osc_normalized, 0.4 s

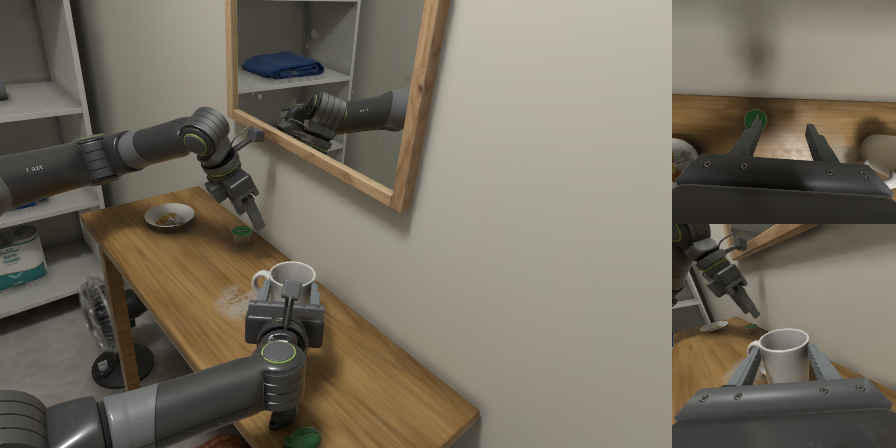R 603 333 87, -7 99 -14, 100 7 0, 67. L 487 545 97, 31 27 -91, 67 -74 0, 63. Camera 677 -289 581, -2 87 -50, 99 7 9

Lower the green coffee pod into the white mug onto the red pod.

[0.000, 0.000, 0.000, 0.000, 0.000, 0.000, -0.21, -0.140, 0.137, -0.121, -0.019, 0.022, 0.427, -0.14]
